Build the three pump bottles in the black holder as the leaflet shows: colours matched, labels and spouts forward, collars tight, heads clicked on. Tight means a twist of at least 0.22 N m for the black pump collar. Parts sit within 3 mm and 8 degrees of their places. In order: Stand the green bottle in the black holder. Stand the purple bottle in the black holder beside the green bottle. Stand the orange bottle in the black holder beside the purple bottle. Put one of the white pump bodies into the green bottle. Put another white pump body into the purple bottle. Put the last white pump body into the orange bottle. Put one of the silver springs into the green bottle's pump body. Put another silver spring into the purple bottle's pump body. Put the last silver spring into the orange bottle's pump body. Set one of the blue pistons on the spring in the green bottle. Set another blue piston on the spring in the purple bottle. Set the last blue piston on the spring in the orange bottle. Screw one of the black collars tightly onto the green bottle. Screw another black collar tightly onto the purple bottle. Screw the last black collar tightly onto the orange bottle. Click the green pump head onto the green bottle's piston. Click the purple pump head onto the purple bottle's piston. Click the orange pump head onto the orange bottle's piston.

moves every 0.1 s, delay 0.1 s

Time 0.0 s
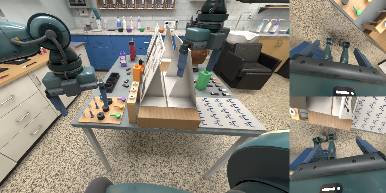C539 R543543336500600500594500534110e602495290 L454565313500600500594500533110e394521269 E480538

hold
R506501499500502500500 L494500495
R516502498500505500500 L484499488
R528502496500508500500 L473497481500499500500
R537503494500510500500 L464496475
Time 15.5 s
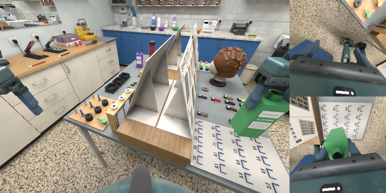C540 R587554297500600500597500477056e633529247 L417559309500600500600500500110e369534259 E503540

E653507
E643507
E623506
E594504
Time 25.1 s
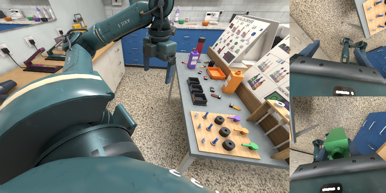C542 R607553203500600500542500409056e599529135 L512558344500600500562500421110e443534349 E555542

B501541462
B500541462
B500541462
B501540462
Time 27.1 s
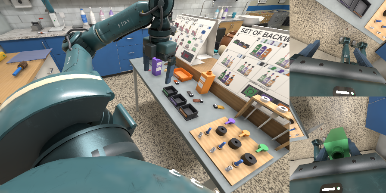C542 R607553203500600500542500409056e598529135 L512558344500600500562500421110e443534349 E555542

B500529473
B500527474
B500526475
B500526476
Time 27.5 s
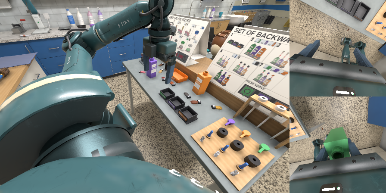C542 R607553203500600500542500409056e598529136 L512558344500600500562500421110e443534350 E555542

B500525477
B500524478
B500523479
B500522480
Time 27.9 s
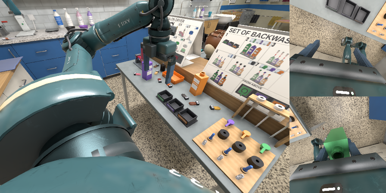C542 R607553203500600500542500409056e597529135 L512558344500600500562500421110e443534350 E555542

B500520481
B500519482
B500518483
B500517484
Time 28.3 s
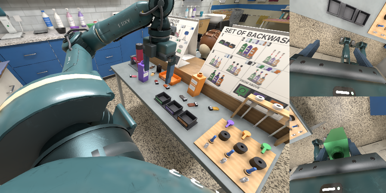C542 R607553203500600500542500409056e597529136 L512558344500600500562500421110e443534350 E555542

B499516485
B499515486
B500514487
B500513488
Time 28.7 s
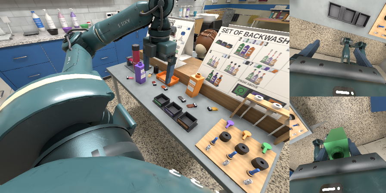C542 R607553203500600500542500409056e597529136 L512558344500600500562500421110e443534350 E555542

B500511490
B500510491
B500509492
B500507493
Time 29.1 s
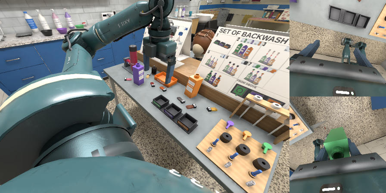C542 R607553203500600500542500409056e596529136 L512558344500600500562500421110e443534351 E555542

B500506494
B500505495
B500504497
B500502498
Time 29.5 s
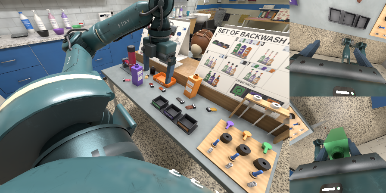C542 R607553203500600500542500409056e596529136 L512558344500600500562500421110e443534351 E555542

hold
hold
hold
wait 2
B502504501
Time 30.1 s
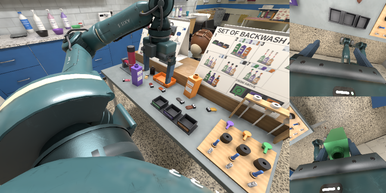C542 R607553203500600500542500409056e596529136 L512558344500600500562500421110e444534351 E555542

B504510502
B507516504
B509521506
B511526507
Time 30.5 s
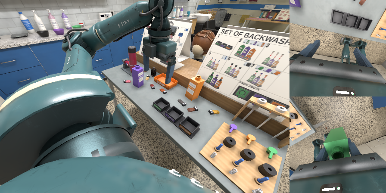C542 R607553203500600500542500409056e596529134 L512558344500600500562500421110e444534350 E555542

B512530507
B513533508
B514535509
B515536510
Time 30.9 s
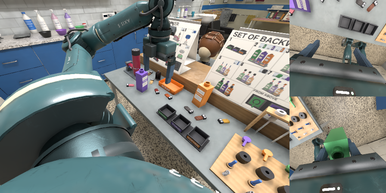C542 R607553203500600500542500409056e596529133 L512558344500600500562500421110e444534349 E555542

B515536509
B515535509
B514533508
B512530508
